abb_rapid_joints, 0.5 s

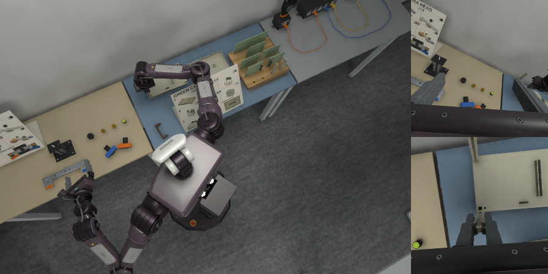R joints 69 50 -76 83 -77 -29 -28, 578 -321 961, 26 -17 -95, -55 -84 0, 15. L joints -5 51 40 144 -74 -10 -66, 456 241 1245, 80 -43 -42, -31 -89 33, 110. Torso joints 826. Base. Camera -86 93 2406, 14 -24 -96, -84 -55 2
T_ROB_R: MoveAbsJ [69.3,49.5,-76.4,83.1,-76.8,-29.4,-28.4], vmax, fine, tool0;
T_ROB_R: g_MoveTo 15.4;
T_ROB_L: MoveAbsJ [-5.3,51.1,40.3,143.6,-73.9,-9.5,-66.2], vmax, fine, tool0;
T_ROB_L: g_MoveTo 110.0;
Set_torso [826.4];
Set_base [0.0,0.0,0.0];

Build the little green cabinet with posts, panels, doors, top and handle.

T_ROB_R: MoveAbsJ [68.8,47.9,-77.1,78.2,-73.8,-29.0,-32.3], vmax, fine, tool0;
T_ROB_R: g_MoveTo 0.4;
